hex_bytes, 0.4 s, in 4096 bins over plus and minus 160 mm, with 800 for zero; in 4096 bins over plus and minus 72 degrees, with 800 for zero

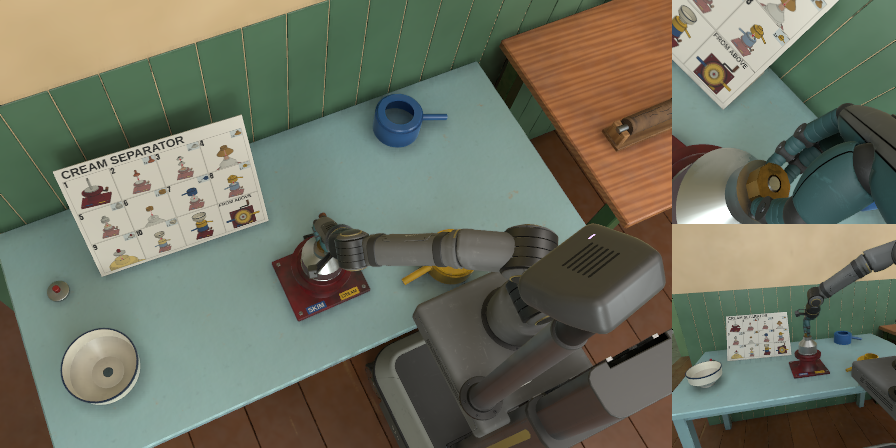R 44 1342 570, 1 100 -1, -36 1 93, 22, tips 12 20 104, 19 56 106, 3 55 105. Base. Camera 2266, 5 91 42, 100 -5 0

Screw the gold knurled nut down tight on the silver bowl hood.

7FF7FF80680A803D30E7B800800800800800800800800800800800800
